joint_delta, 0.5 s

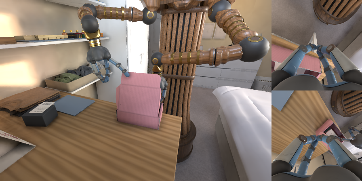R joints 63 94 -103 108 98 -70 -52, 638 -319 993, -1 18 -98, -7 98 18, 133, tips 0 -13 180, 12 0 180, 0 140 161, -7 2 178. L joints 20 67 -108 111 66 -83 80, 452 -60 809, -7 2 -100, -96 27 7, 132, tips 0 10 179, 13 -1 181, -1 -141 160, -13 0 181. Torso joints 373. Base. Camera 1193 98 1235, -84 -35 -42, -38 93 -1

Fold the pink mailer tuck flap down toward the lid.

R544477457567444531526485t500503498i499500500m504500499r498498501 L493492504465539497471485t500500500i497500499m501509506r503500498 T504 B500500500
